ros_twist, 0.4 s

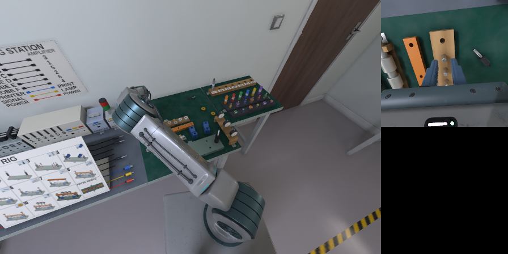R 619 298 68, 0 0 -100, 98 22 0, 24. Base. Head -9 52. Camera -2 139 770, 61 -9 -78, -15 -99 0

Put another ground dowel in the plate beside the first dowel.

twist: {linear: {x: -0.001, y: 0.000, z: -0.061}, angular: {x: 0.00, y: 0.00, z: 0.00}}
gripper: {position: 0.024}
cmd_vel: {linear: {x: 0.000, y: 0.000}, angular: {z: 0.000}}
head: {pan: 0.00, tilt: 0.00}
